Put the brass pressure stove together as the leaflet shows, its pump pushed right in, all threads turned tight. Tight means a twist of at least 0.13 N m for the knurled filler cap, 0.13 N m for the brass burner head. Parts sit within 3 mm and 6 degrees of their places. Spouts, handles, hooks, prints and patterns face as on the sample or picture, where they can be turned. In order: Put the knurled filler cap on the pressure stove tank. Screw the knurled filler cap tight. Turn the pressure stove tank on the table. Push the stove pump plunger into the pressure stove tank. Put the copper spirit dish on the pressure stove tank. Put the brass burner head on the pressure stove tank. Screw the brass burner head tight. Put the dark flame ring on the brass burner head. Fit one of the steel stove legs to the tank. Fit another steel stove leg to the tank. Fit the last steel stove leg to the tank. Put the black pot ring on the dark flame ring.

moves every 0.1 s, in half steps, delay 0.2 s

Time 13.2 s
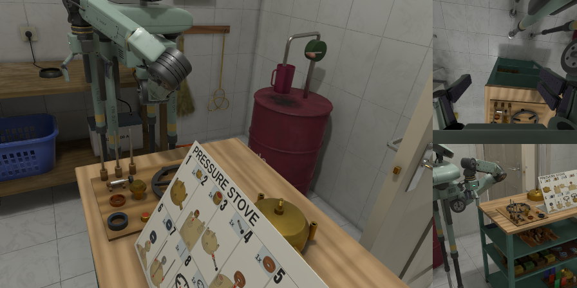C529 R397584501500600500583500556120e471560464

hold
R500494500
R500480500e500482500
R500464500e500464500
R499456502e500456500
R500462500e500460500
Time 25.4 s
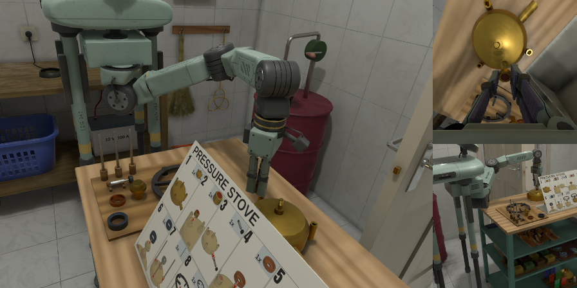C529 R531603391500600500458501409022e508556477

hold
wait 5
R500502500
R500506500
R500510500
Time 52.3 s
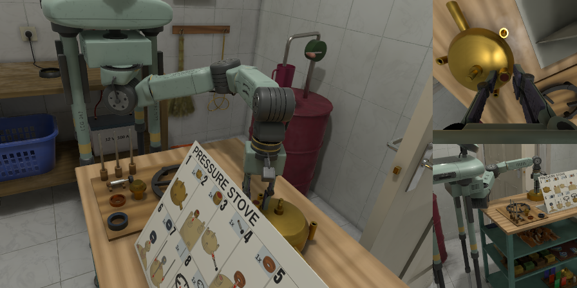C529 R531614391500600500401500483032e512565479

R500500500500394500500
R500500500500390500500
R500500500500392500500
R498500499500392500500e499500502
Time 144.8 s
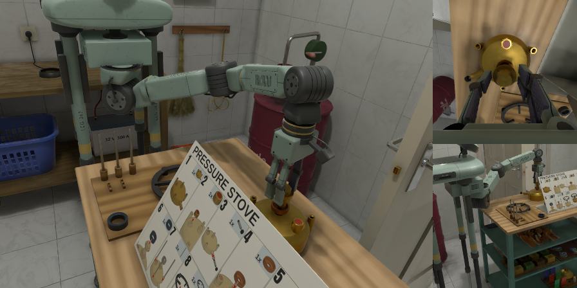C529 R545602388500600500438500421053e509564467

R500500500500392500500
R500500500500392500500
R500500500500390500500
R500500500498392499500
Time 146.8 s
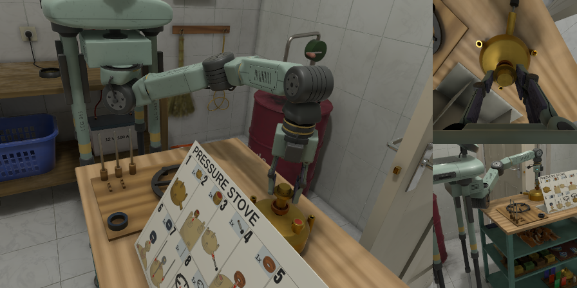C529 R545602388500600500597500474043e507560468

R500500500500578500500
R500500500500578500500
R500500500500562500500
R500500500500542500500
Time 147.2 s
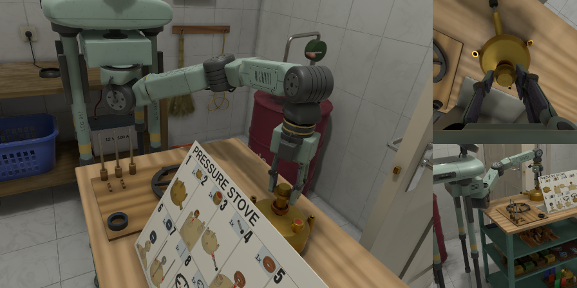C529 R545602388500600500574500432042e508561468

R500500500500528500500
R500500500500524500500
R500500500500524500500
R500500500500524500500
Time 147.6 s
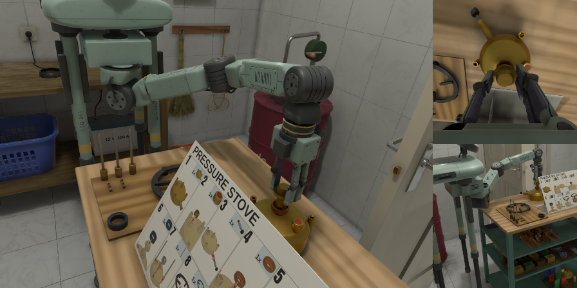C529 R545602388500600500554500416042e508562468

R500500500500536500500
R500500500500556500500
R500500500500570500500
R500500500500572500500
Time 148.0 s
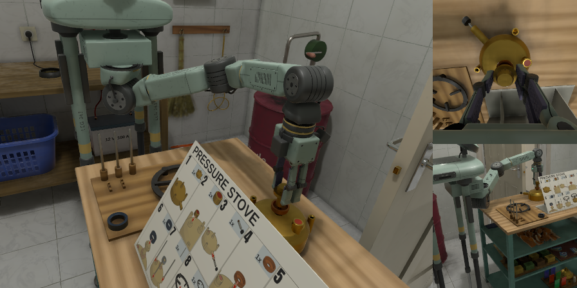C529 R545602388500600500529500404042e508562468

R500500500500560500500
R500500500500542500500
R500500500500530500500
R500500500500524500500
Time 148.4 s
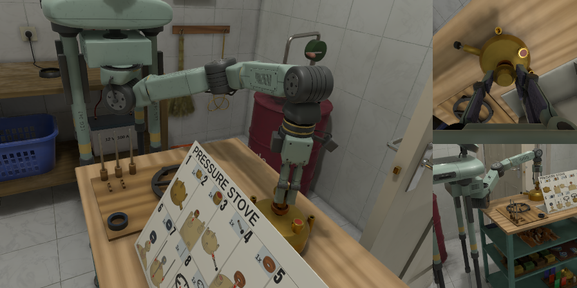C529 R545602389500600500486500401042e508563468

R500500500500524500500
R500500500500524500500
R500500500500536500500
R500500500500556500500
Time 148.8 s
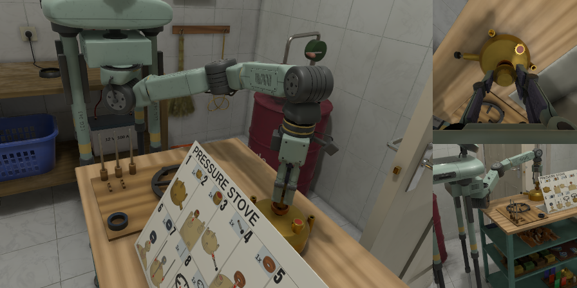C529 R545602389500600500468500405042e508564468

R500500500500570500500
R500500500500574500500
R500500500500574500500
R500500500500572500500
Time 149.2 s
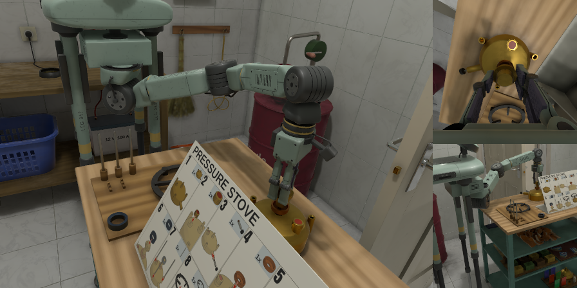C529 R545602389500600500429500430042e509564468

R500500500500560500500
R500500500500542500500
R500500500501528498500
R500500500501524498500
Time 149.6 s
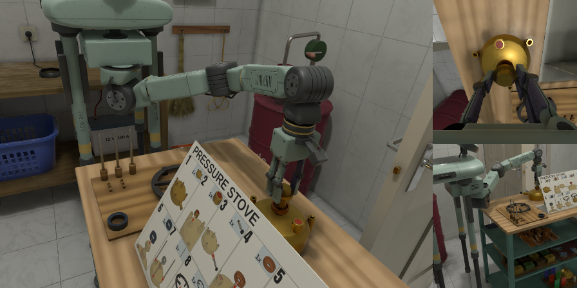C529 R545602389500600500406500466042e509565468

R500500500500524500500
R500500500500524500500
R500500500501536498500
R500500500500556500500
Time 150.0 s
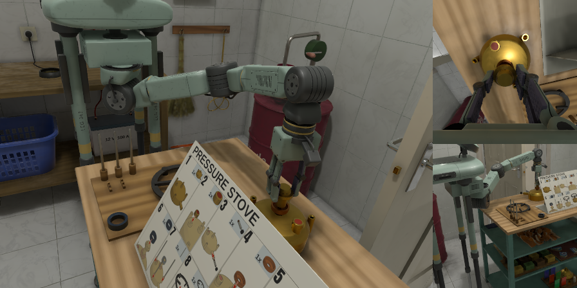C529 R545602389500600500401500483042e509566468

R500500500500570500500
R500500500501572498500
R500500500500574500500
R500500500500574500500
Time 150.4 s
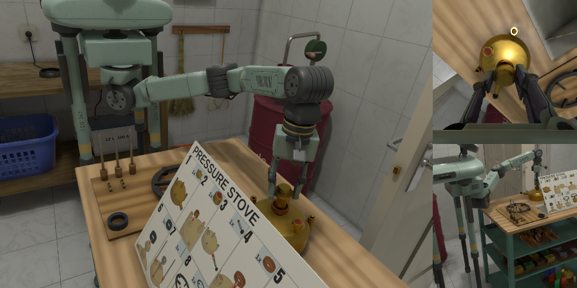C529 R545602389500600500404500528042e509566468

R500500500501574498500
R500500500500574500500
R500500500500572500500
R500500500500574500500
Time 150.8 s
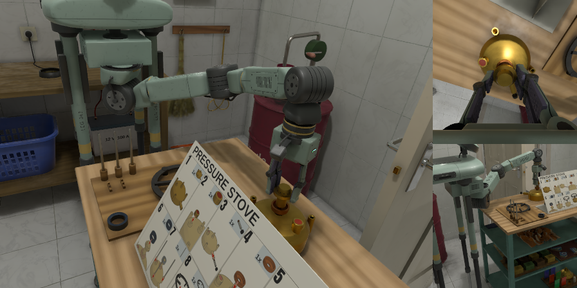C529 R545602389500600500432500574042e509567467

R500500500500482500500
hold
hold
hold
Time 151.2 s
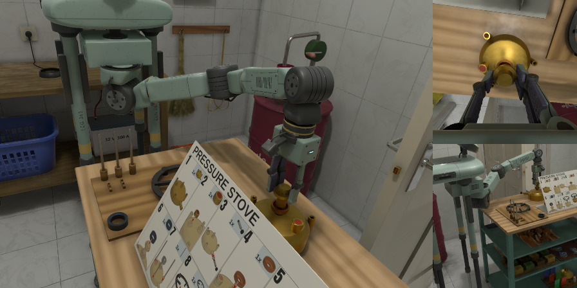C529 R545602389500600500436500577043e509567467

hold
R500502500500508500500
R500504500500518500500
R500506500500524500500
R500508500500526500500
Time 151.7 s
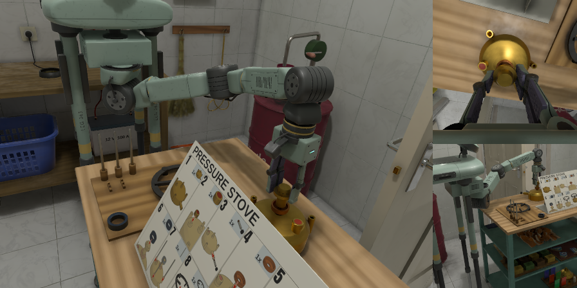C529 R545602389500600500439500579042e509567467

R500508500500528500500
R500508500500528500500
R500508500500526500500
R500508500500522500500
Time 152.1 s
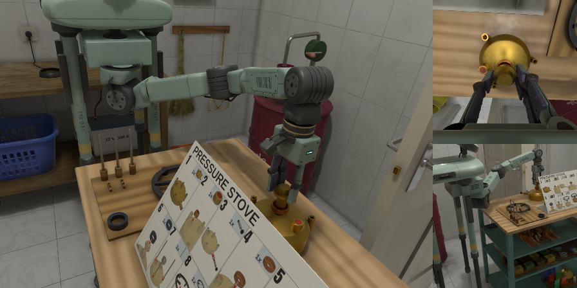C529 R545602389500600500454500589042e509567467

R500508500500516500500
hold
hold
R500504500
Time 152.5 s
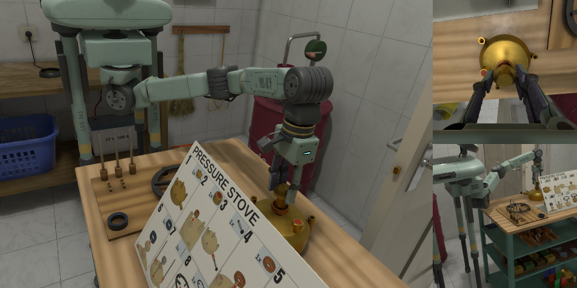C529 R545602389500600500464500593043e510567468

R500500500
hold
hold
R500500500502504501519
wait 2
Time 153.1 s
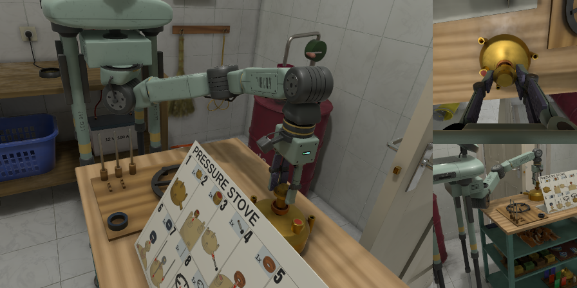C529 R545602389500600500465500594044e509567467

hold
hold
hold
R500486500
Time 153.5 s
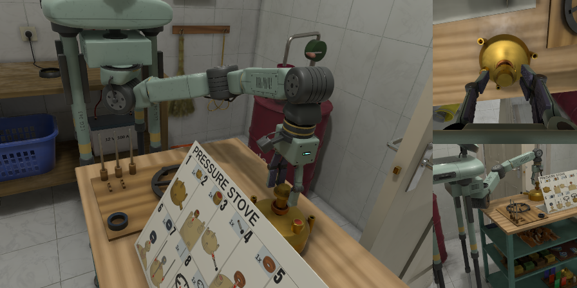C529 R545602389500600500466500594062e509567467

R500462500
R490440508
R470432526
R450446543
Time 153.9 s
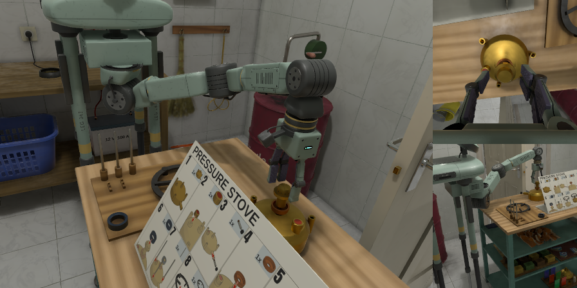C529 R544595389500600500466500594062e508564466

R429474553
R416498558
R409512555
R408518548499502502500
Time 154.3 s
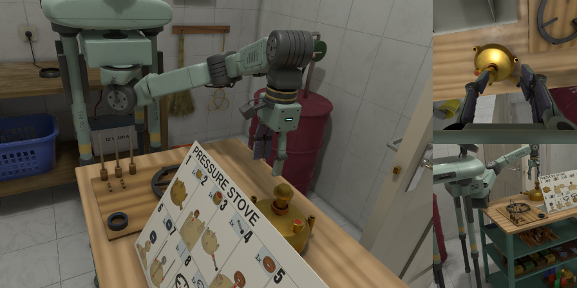C529 R531589399501600500466500594062e510560481

R405522540
R400526531
R400528522
R397528514
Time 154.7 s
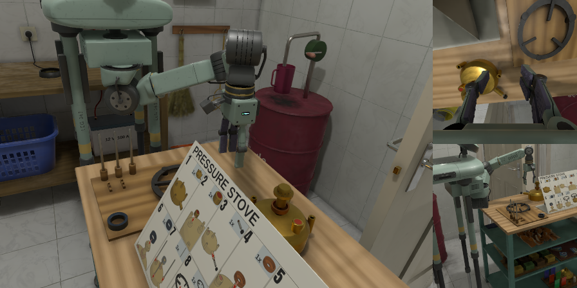C529 R511593408501600499467501594062e512562494

R397528503
R395530494
R397532484
R401532476
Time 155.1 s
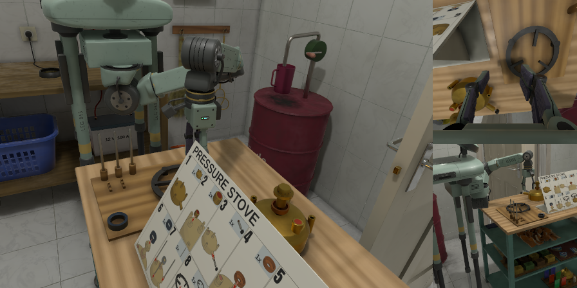C529 R489599409501600500467501594062e512562493

R404532469
R404534460
R406536455
R414540452
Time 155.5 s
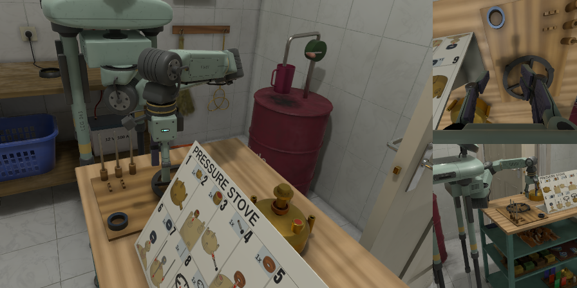C529 R469605403501600500467500594062e510560481

R422542449
R437544451
R456546462
R475542478
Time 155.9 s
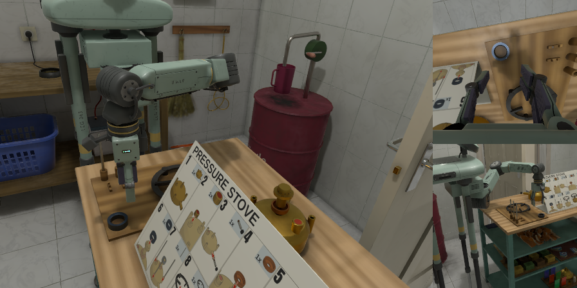C529 R452614393501600500467500594062e506560465

R487532490
R497520497
hold
R500502500
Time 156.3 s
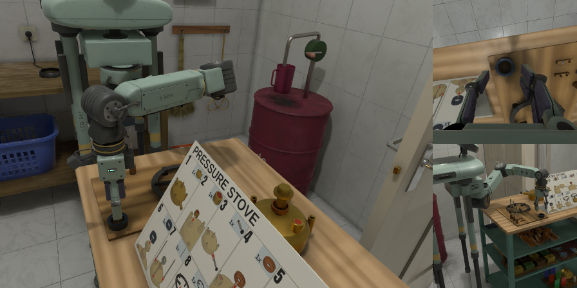C529 R449621389500600500467500594062e505563460

hold
hold
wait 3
R500518500
R500536500
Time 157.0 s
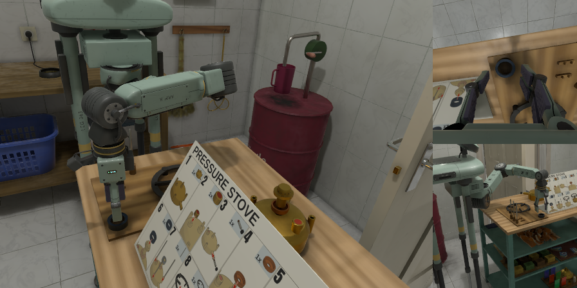C529 R449622389500600500467500594062e505563460

R500542500502502501500
R500534500
R499528502
R499520502
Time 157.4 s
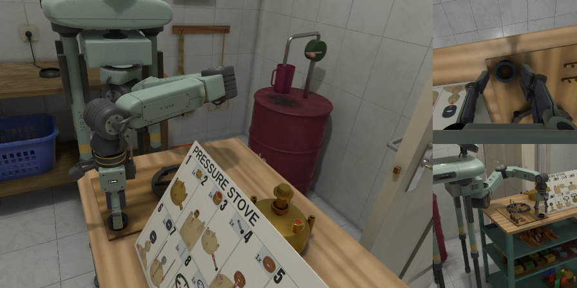C529 R449629389500600501468499595062e506567459

R500512500
hold
hold
hold
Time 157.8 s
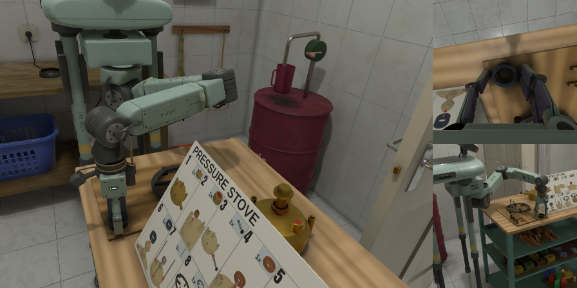C529 R449632390500600500468500595062e506568459

R500500500500500500460
R500500500500500500460
R500500500500500500460
R500500500500500500460
R500500500500500500460
R500500500500500500490
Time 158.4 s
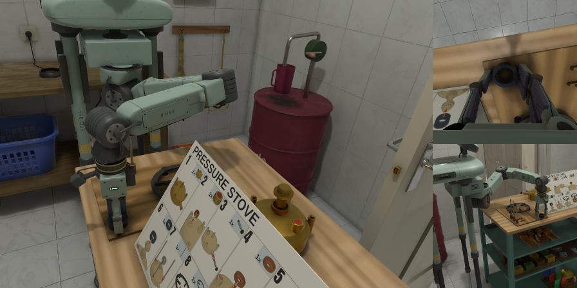C529 R449632390500600500468500595047e506568459

R500500500500500500490
R500500500500500500490
R504486502
R508460506
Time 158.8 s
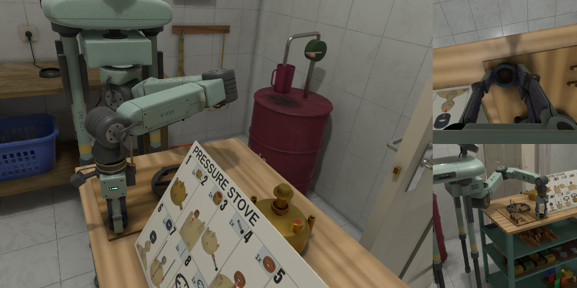C529 R449632390500600500468500595046e506568459

R526440516
R549430531
R570432543500502500500
R579440549
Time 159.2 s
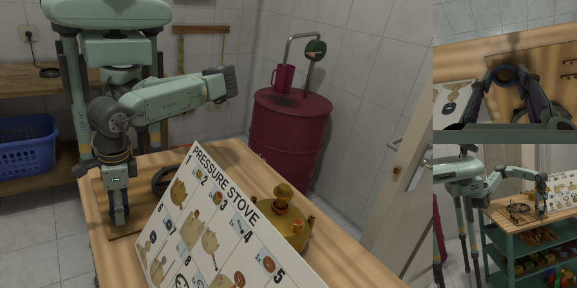C529 R453623392500600500468500595046e508564466

R585448550
R586452548
R590450544502502501500
R592450535
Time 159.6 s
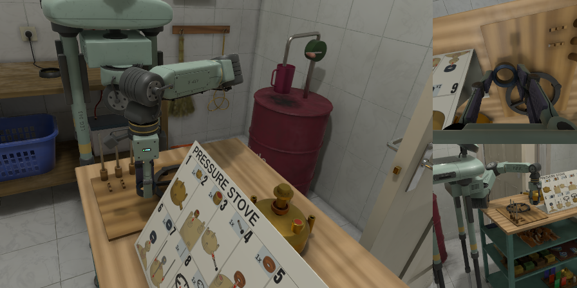C529 R470610402500600500469500595046e511562484

R595450524501502498500
R600450513501502498500
R600452498501502498500
R601456482501502498500
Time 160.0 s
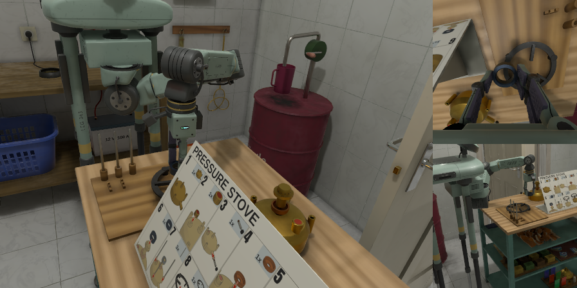C529 R489600409499600500470500596046e512562494

R602462470
R602468461
R600474454499502497500
R598480450
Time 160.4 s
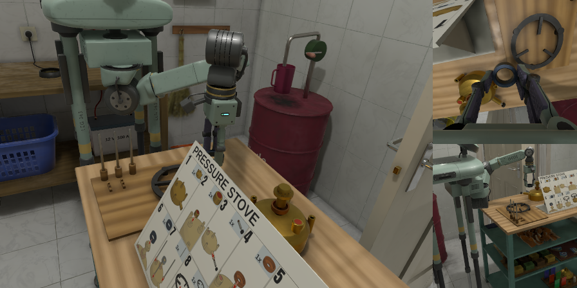C529 R511591405499600501471499596046e511560488

R598488450499502497500
R598496450
R589508455
R570522462500502496500
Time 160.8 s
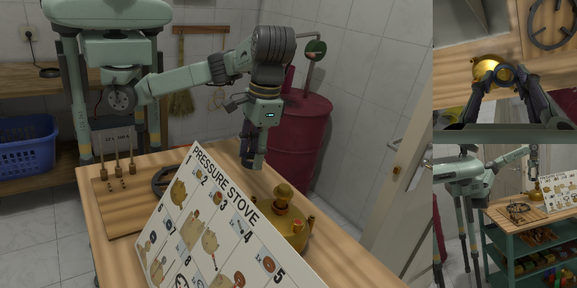C529 R532587395498600501473499596046e508560473

R550528472
R527526484
R510518493
R502510496
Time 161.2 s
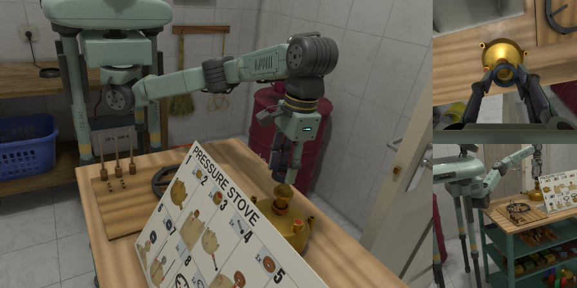C529 R545591389499600501474499596046e506562463

hold
hold
hold
hold
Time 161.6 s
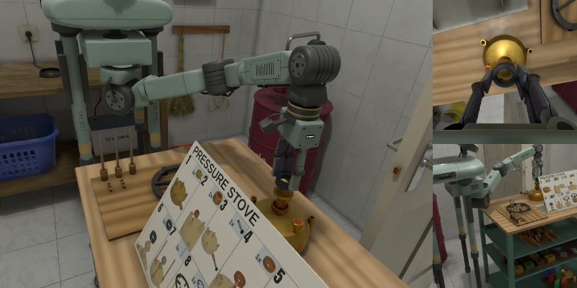C529 R546593388500600501474499596046e506563463

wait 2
R500502500
R499506502
R499510502
R500510500499500502500
R500510500
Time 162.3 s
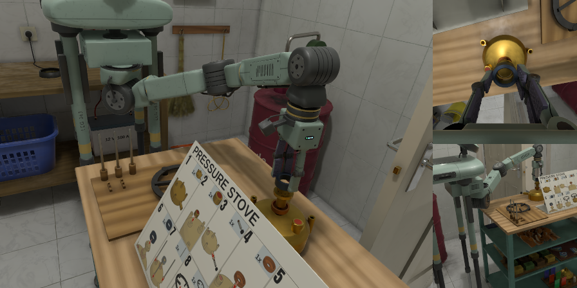C529 R545594389500600501474499596046e507563464

R500510500
R500510500
R500512500
R500512500
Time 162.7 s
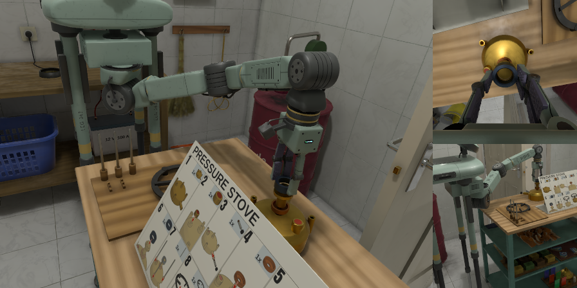C529 R545596389499600500474500597046e508564465

R500512500
R500508500
hold
hold
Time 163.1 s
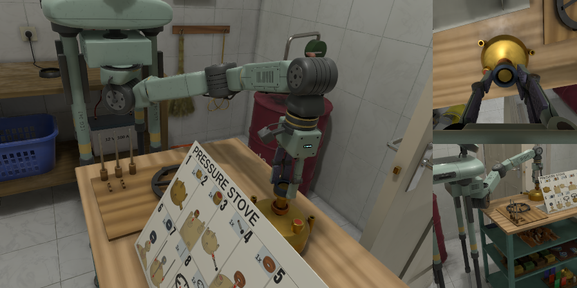C529 R545598389499600500474500596046e508565466

R500502500500500500513
hold
hold
hold
hold
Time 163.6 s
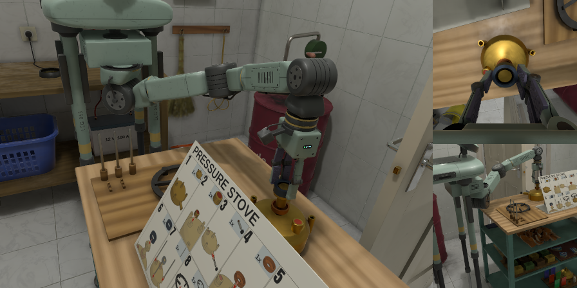C529 R545599388499600500474500596054e508566466

hold
R499486502
R496460505
R479444517500500496500
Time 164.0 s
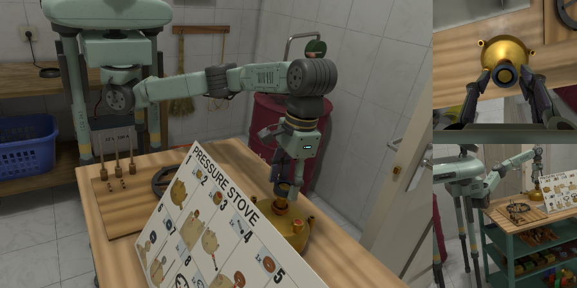C529 R545598389499600500474500596059e508565466

R451450539501500494500
R429466560503500493500
R421484567503500493500
R416496567503500493500
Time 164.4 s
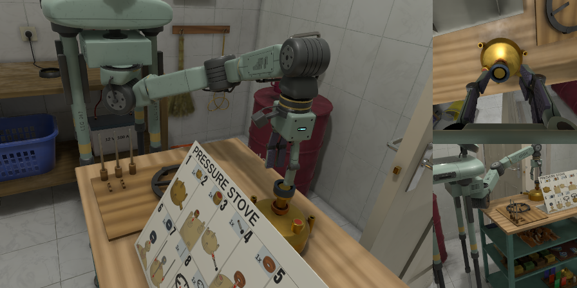C529 R538588394503600501474500596059e509559476

R411502569503500493500
R412504567503502495500
R409506568503502495500
R410506567503500495500
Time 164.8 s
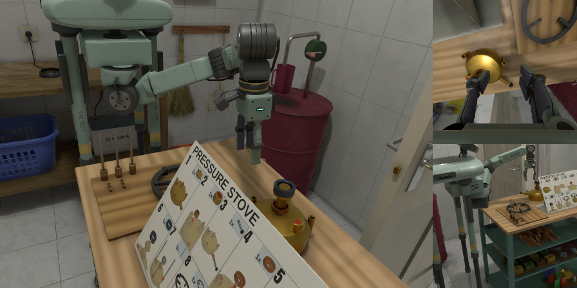C529 R521587408510599502474501597059e510557494

R409506564503500493500
R407506563503500493500
R406506560504500495500
R405506558504500495500
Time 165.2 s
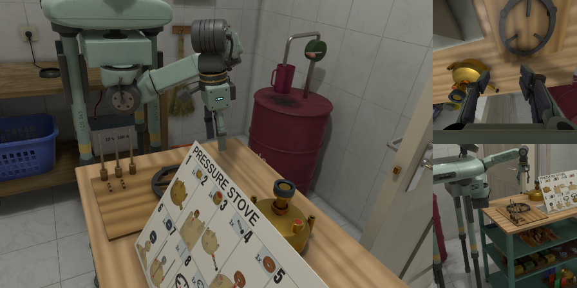C529 R502588422517599503475501597059e508554506

R402504554503500495500e491488516
R401502549503500495500e497494497
R400502546503500493500e498490481
R398502541505500494500e496482465
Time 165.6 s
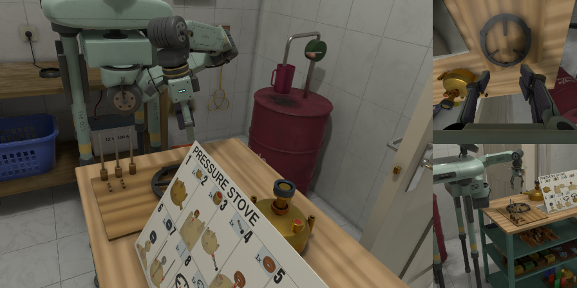C529 R482589434522597504475502597059e506552510

R396500536504500495500e491472452
R393498526503500495500e487468432
R391498518503500493500e477456415
R405504505503500495500e472460412
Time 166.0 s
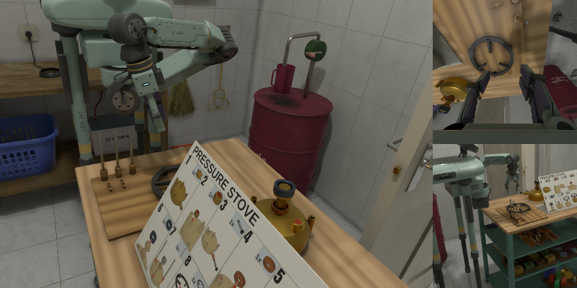C529 R460589443528596506475501597059e504546501

R423514495502500496500e479478407
R451522493503500499500e492504417
R478524494e505520445
R496518498500500500500e510520474
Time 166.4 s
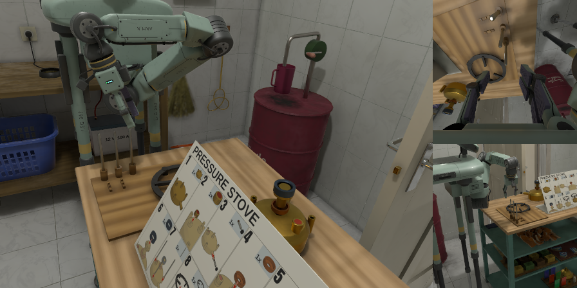C529 R442591443533594507475501597059e500541482

R500508500
R500502500
hold
hold
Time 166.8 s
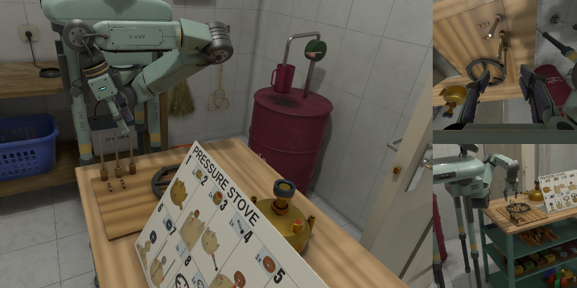C529 R441594443534594508475501597059e501543479

hold
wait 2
R506518501502502501468
R512536503
R514542502
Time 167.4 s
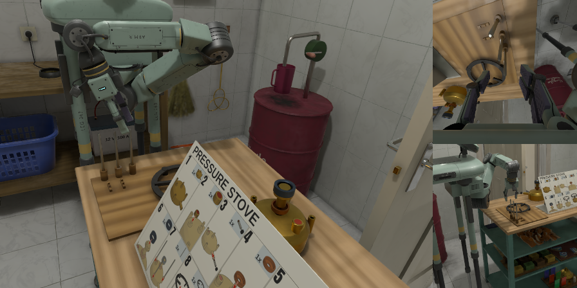C529 R441595443533594508476501597059e501544479

R512534503
R510528502
R508522502
R504512502
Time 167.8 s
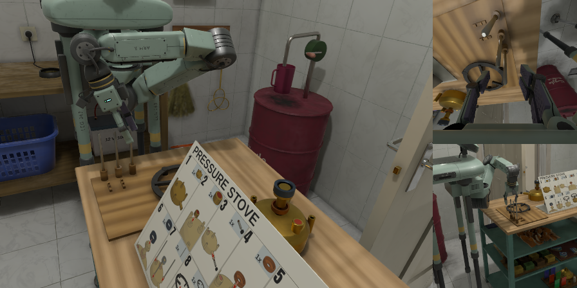C529 R444603444533594508476500597056e504548480

hold
R500500500
hold
hold
